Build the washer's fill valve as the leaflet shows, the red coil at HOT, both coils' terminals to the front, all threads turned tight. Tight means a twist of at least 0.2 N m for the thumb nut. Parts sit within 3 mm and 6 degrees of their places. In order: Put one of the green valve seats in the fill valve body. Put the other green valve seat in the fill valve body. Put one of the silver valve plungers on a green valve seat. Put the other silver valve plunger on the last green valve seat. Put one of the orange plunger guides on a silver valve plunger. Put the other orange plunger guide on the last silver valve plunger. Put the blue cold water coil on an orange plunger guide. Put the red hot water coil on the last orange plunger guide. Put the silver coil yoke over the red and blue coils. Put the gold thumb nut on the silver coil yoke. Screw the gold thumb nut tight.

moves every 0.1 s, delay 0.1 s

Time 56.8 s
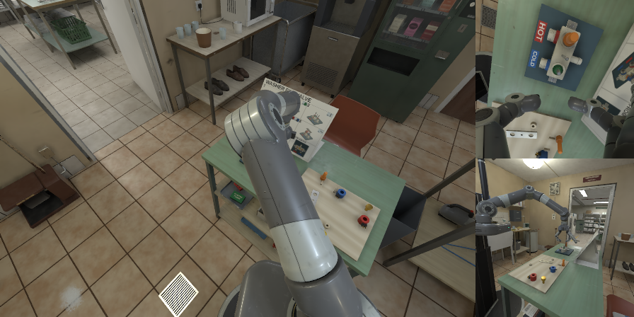C551 R547683410501600503542497590042t500466658i530623658m500531660r470624658e508570329

R546493479499504500500e518488499
R547494481499504500500i500501500e520490501
R548494482499504500500e522492503
R549496484499504500500e523496505
R549500487500504500500
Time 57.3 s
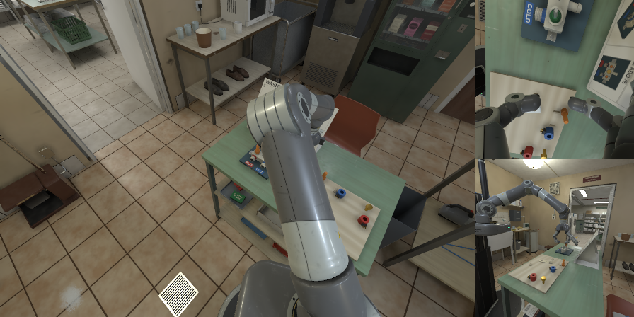C551 R572680399501600502550498587042t500466658i530625656m500531660r470624657e519563329

R549503489500504500500
R548509491500504500500
R546515494500504499500
R537523497
R526528499500502500500e517522514
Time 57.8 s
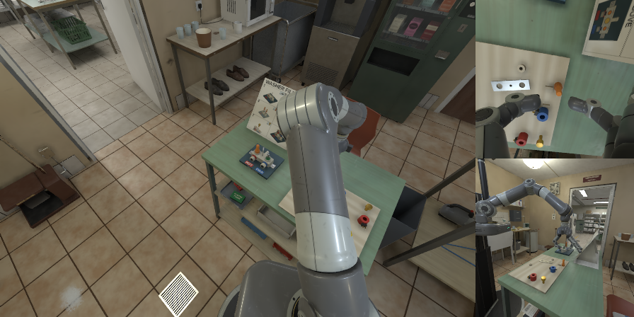C551 R598685394501600501556498583042t500466658i530625657m500531660r470624657e534565334

R515528499
R507524500
R502517500
R500511499
R500505500
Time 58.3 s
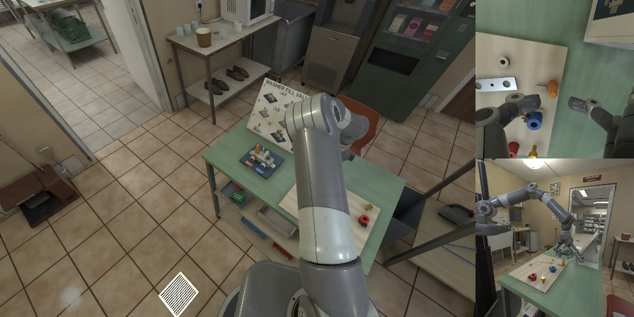C551 R604697394501600501557499582042t500466658i530625657m500531660r470624657e540574339

R500502500
hold
hold
R500503500t500505500m500496500
R500506499t500506500m500495500
R500509499
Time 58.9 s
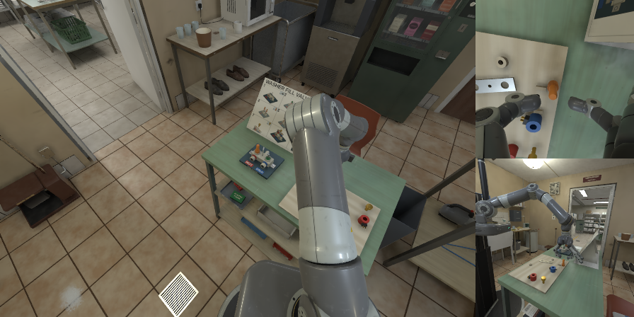C551 R604699394501600502557498582041t500467658i530625657m500531660r470624657e541575340

R500511499t500504500m500495500
R500511500t500503500m500495500
R500510500m500495500
R500507500t500503499m500495500
R500504500t500504499m500495500
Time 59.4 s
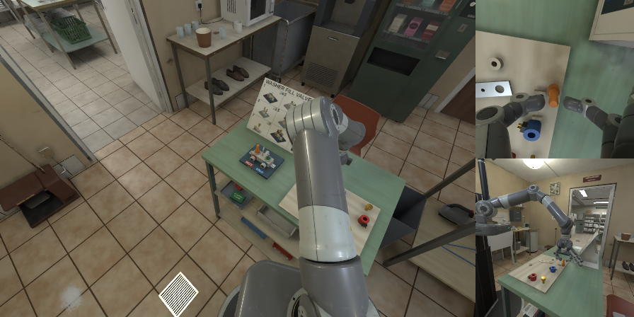C551 R604704394501600501557498582027t500473658i530625657m500523660r470624657e542578341

R500502500t500504500m500495500
Rt500504500m500495500
Rt500504500m500495500
Rt500504500m500495500
Rt500504500m500495500
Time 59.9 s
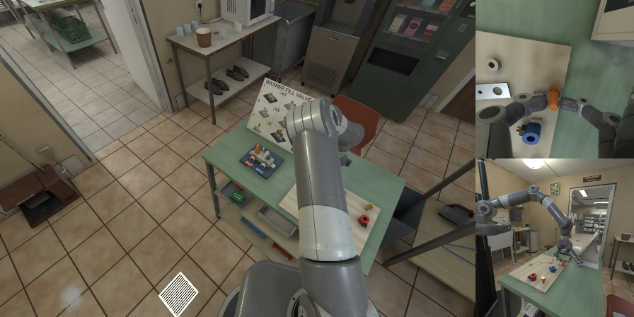C551 R604706394501600502557498582015t500478658i530625657m500516660r470624657e542579342

Rt500500499m500498499
Rt500502498i500497503m500496497r500495504
Rt500503497i500492506m500493495r500493506
Ri500491508r500493506
R500499500t500505498i500492506m500492497r500492506
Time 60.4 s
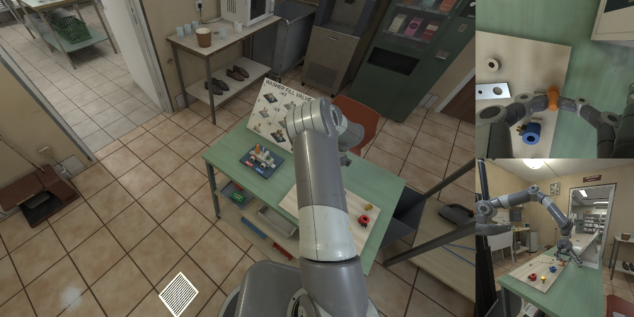C551 R604706394501600502557498582012t500479658i530619662m500514659r470620661e542579342

R500496500i500492506r500492506
R500492500i500492506m500493497r500492506
R500489500i500492505r500492505
R500487500i500492505r500492505
R500489500i500495503r500492505
